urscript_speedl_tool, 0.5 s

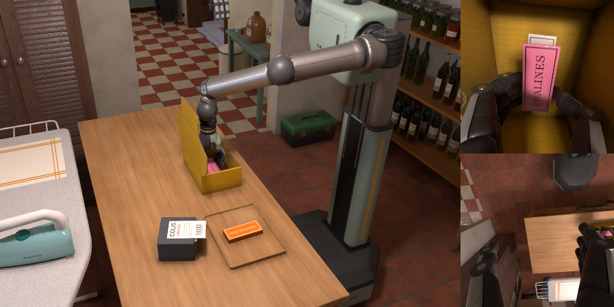R -58 526 1964, 0 100 0, 37 0 -93, 126, tips 0 -75 145, 23 74 147, 0 74 147, -23 74 147. L -77 959 1406, 1 100 1, -93 1 -38, 44, tips 0 31 145, 23 -30 146, 0 -30 146, -23 -30 146. Base. Camera 998, 0 54 84, 100 0 0

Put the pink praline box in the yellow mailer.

speedl(in_tool([0.000, 0.000, 0.000, 0.00, 0.00, 0.00]), a=5) # right
rq_move(0) # right
set_thumb([0.000, 0.000, 0.000]) # right
set_index([0.000, 0.000, 0.000]) # right
set_middle([0.000, 0.000, 0.000]) # right
set_ring([0.000, 0.000, 0.000]) # right
speedl(in_tool([0.000, -0.001, -0.029, 0.00, 0.00, 0.00]), a=5) # left
rq_move(157) # left
set_thumb([0.000, 0.014, 0.002]) # left
set_index([0.000, -0.009, 0.000]) # left
set_middle([0.000, -0.009, 0.000]) # left
set_ring([0.000, -0.011, 0.000]) # left
set_base([0.000, 0.000, 0.000])
